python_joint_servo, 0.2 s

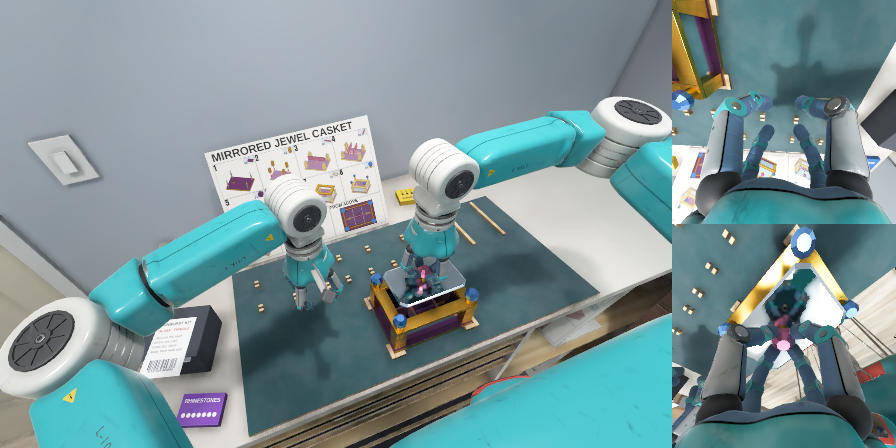R joints 99 35 -69 106 -78 93 92, 376 -39 158, 0 0 -100, -100 0 0, 19, tips 0 -18 123, 17 0 123, 0 15 123, -15 0 123. L joints 86 52 -63 110 -84 96 -144, 425 159 134, 0 0 -100, -77 64 0, 38, tips 0 25 123, 26 0 123, 0 -26 123, -26 0 123. Torso joints 358. Base. Camera 93 191 611, 71 -19 -68, -33 -94 -9
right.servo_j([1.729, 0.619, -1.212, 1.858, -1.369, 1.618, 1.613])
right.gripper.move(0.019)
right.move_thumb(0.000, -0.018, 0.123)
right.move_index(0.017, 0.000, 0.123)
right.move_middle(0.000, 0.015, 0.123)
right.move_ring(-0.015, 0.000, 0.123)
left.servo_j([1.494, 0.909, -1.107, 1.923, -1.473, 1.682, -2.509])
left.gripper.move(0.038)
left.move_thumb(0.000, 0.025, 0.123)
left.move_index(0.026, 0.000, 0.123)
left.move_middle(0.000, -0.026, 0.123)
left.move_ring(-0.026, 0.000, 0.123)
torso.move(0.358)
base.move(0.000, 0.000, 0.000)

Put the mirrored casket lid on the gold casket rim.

right.servo_j([1.726, 0.613, -1.226, 1.872, -1.391, 1.612, 1.638])
right.gripper.move(0.005)
right.move_thumb(0.000, 0.003, 0.109)
right.move_index(-0.013, -0.002, 0.103)
right.move_middle(0.001, -0.013, 0.104)
right.move_ring(0.013, -0.002, 0.104)
left.move_index(0.026, 0.000, 0.122)
left.move_middle(0.000, -0.025, 0.122)
left.move_ring(-0.026, 0.000, 0.122)
